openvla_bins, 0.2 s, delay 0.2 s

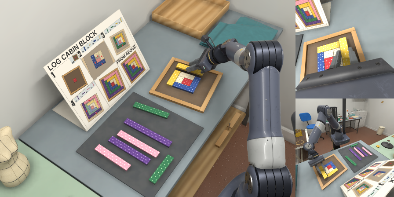R 187 -139 1496, -62 23 75, 44 -69 58, 26. Base. Camera 1083, -2 -66 -75

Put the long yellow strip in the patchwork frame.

127 131 132 126 127 129 0 128 128 128
